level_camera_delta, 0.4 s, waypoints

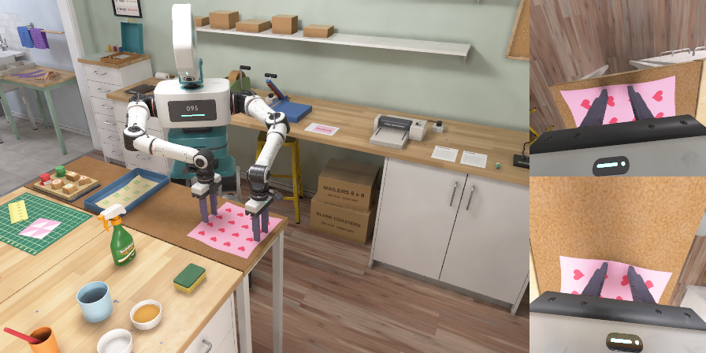R -236 943 1316, 0 100 0, 50 0 87, 48. L -29 943 1196, 0 100 0, -50 0 -87, 47. Base. Camera 1837, -1 50 86, 100 2 0

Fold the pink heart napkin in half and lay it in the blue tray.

R499504500501500500481 L499504500501500500490 B500500500
